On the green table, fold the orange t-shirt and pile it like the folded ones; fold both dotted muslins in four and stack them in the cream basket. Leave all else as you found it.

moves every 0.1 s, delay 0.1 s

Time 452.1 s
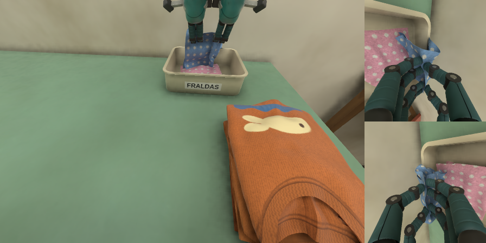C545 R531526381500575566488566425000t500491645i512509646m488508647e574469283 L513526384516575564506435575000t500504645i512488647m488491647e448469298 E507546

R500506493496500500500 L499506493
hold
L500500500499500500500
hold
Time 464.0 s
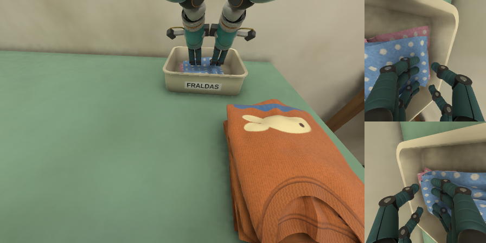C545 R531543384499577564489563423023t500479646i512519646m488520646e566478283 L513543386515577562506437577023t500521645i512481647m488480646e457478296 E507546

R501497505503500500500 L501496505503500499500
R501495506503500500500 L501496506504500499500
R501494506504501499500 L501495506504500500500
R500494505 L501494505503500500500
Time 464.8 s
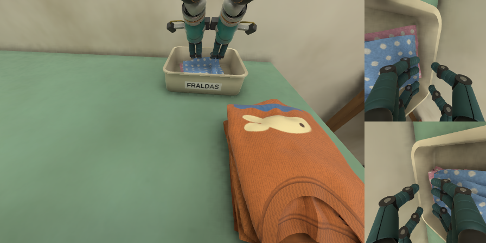C545 R532537387500573569489568428023t500479646i512519646m488520646e567476283 L513537389516573567506432573023t500521645i512481647m488480646e456476296 E507546

R500486498497500500500 L498486498497500500500
R501485498497500501500 L497485498497500500500
R501487497497500501500 L497486498497500500500
R500488496497500500500 L498488497496500501500
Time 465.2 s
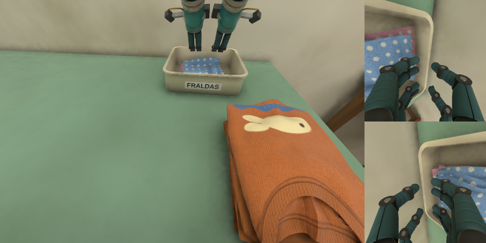C545 R532531386500575566488565425023t500479646i512519646m488520646e568473283 L512531388516575564506434575023t500521645i512481647m488480646e454472297 E507546

R499490495496499500500 L497489495496500501500
R499491493495500501500 L497491493496500500500
R499492492495500501500 L496492492495501500500
R498492490495500500500 L495492490494501501500
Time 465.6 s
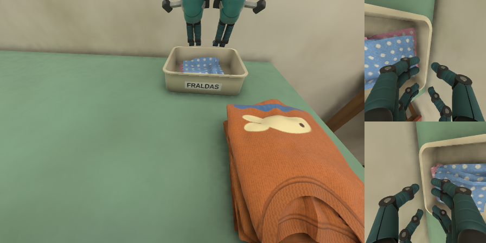C545 R532527383499580561488560421023t500479646i512519646m488520646e570469284 L511526385515579559507440580023t500521645i512481647m488480646e451468298 E507546

R497492488495500500500 L495492488494500501500
R497492486494500501500 L495493487494500501500
R497494485493500501500e505489499 L495494485494500501500
R497495485493500501500 L495495485494500501500
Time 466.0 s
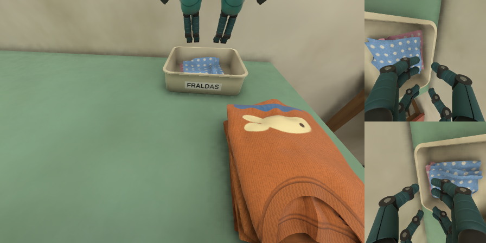C545 R531524378498584555488554417023t500479646i512519646m488520646e572466284 L509524380514584552508446584023t500521645i512481647m488480646e447466299 E507546

R497495485494500501500 L495496485494500501500
R497498486494499500500 L495498487494500501500
R497498489495499500500 L496498489495501500500
R498499492496500501500 L497498492496501500500
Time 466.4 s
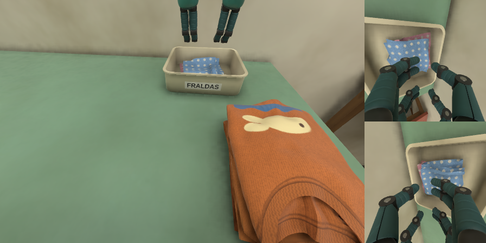C545 R529522371497589546488545412023t500479646i512519646m488520646e574463283 L507522373514589544509454588023t500521645i512481647m488480646e442463299 E507546

R499499494 L497499494497500501500
R499500496499500500500
hold
hold
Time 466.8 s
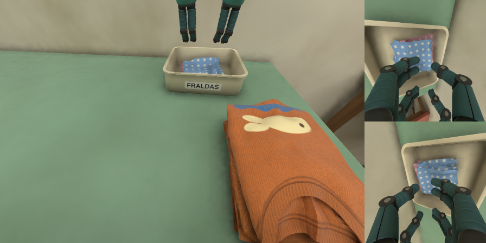C545 R529522369497590544488544411023t500479646i512519646m488520646e575462283 L506522372513590542509457590023t500521645i512481647m488480646e442463299 E507546

hold
R500504500 L501504499
R499509500 L501509499
R498515499 L501515498
R498518499 L501518499
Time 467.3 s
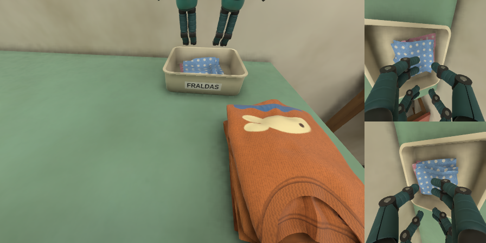C545 R528525369497590544488544411023t500479646i512519646m488520646e575463283 L506525371513590542509457590023t500521645i512481647m488480646e442464299 E507546

R498519498 L501519499
R498519498 L500519499
R499520499 L500520498
R499520499 L500520498
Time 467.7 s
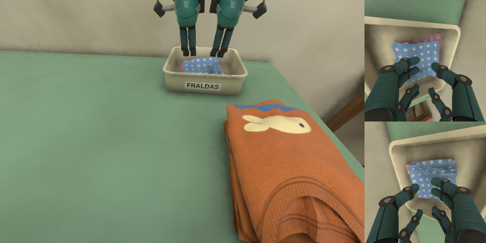C545 R527533368497590544488544411023t500479646i512519646m488520646e574468283 L507533371513590542509457590023t500521645i512481647m488480646e443468299 E507546

R499519499 L501519499
R499520499 L500519499
R500519499 L500519499
R500519499 L500519499
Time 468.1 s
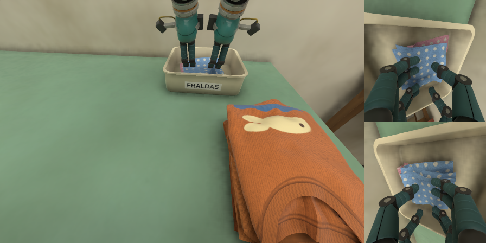C545 R527543368497590544488544411023t500479646i512519646m488520646e572474283 L507543370513590542509457590023t500521645i512481647m488480646e444474298 E507546

R500516499 L500516499
R500511500 L500511500
R501505500 L500506500
hold
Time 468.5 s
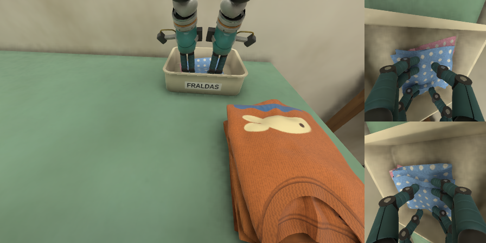C545 R527548368497590544488544411023t500479646i512519646m488520646e571476282 L507547370513590542509457590023t500521645i512481647m488480646e445476298 E507546

hold
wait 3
R500502500 L500501500
R500503500 L500503500
R499504500 L500505500
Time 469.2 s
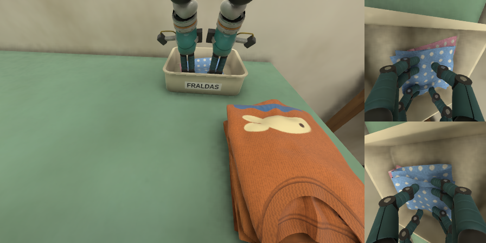C545 R527548368497590544488544411023t500479646i512519646m488520646e571477282 L507548370513590542509457590023t500521645i512481647m488480646e445477298 E507546

R499503500 L500504500
R500502500 L500503501m500500501
hold
Lm500499501
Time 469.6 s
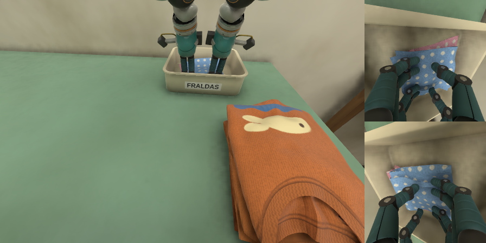C545 R527549367497590544488544411023t500479646i512519646m488519646e570477282 L507550370513590542509457590022t500521645i512481647m488482646e446478297 E507546

Ri500501501 Li500499500m500498501
hold
hold
R500502501m500501501 L500501500m500497501
R500503500
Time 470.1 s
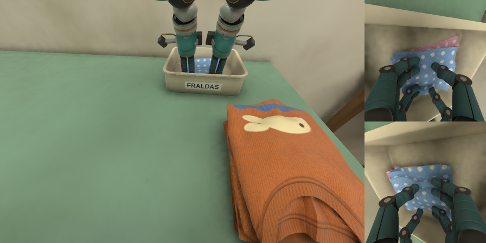C545 R527549368497590544488544411023t500479646i512519647m488519646e570477282 L507550370513590542509457590022t500521645i512481646m488482647e446478297 E507546

L499502499
R500501497 L499501497i500498500
R500500495 L499501495
R500500495 L500501494m500496501
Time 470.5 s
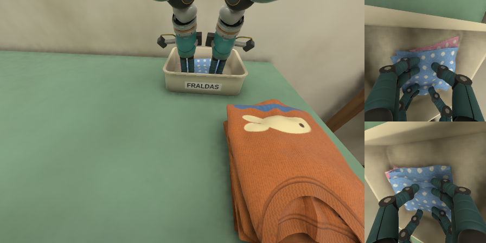C545 R527550367497590544488544411023t500479646i512519647m488520647e571478282 L507550369513590542509457590022t500521645i512481646m488481647e445478297 E507546

R500500495 L500501494i500498501
R499500494 L499501494i500497501
R499500494i500501500 L498501495
R499501494 L499501495
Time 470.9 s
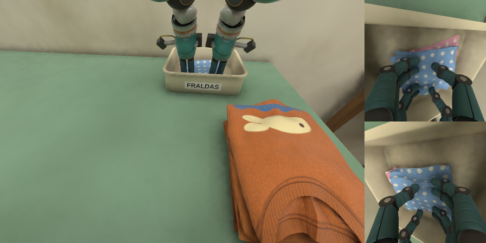C545 R527550364497590544488544411024t500479646i512519647m488520647e573477282 L507550367513590542509457590023t500521645i512481646m488480647e443477298 E507546

R500501495m500500499 L500501495
R500500496 L499501496i500497502m500498500
Ri500501500 L499501497
hold
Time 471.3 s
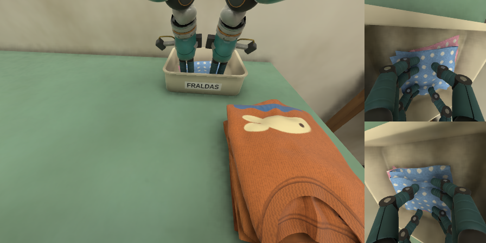C545 R527550362497590544488544411023t500479646i512519647m488520646e575477281 L506550365513590542509456590023t500521645i512481646m488480647e441477298 E507546

hold
Li500496501
hold
R500497500 L500497501
R500492501 L500493501m500499501
R500486501 L500487501i500496501e498489502
